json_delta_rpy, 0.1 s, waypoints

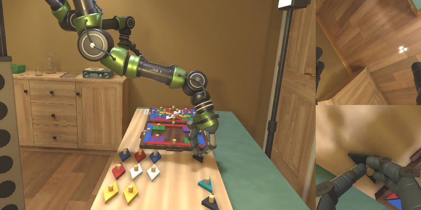R 374 -564 42, 0 11 -99, 0 99 11, 3, tips 0 -11 145, 12 5 146, -12 13 147. L 727 220 256, 48 0 -88, -88 0 -48, 126, tips 0 75 145, 12 -74 147, -12 -74 147. Base. Camera -350 -1049 427, 70 67 -25, 70 -71 4

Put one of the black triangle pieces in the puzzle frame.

{"right": {"position": {"x": 0.0, "y": 0.0, "z": 20.0}, "grip": 0.00, "thumb": {"thumb_x": 0.0, "thumb_y": 4.2, "thumb_z": -1.3}, "index": {"index_x": 0.0, "index_y": -0.1, "index_z": -0.1}, "middle": {"middle_x": 0.0, "middle_y": -6.8, "middle_z": -1.8}}, "left": {"position": {"x": 0.0, "y": 0.4, "z": 0.0}, "rotation": {"roll": 0.0, "pitch": -0.1, "yaw": 0.0}}, "base": {"forward": 0.2, "left": 0.4, "turn_left": 0.0}}
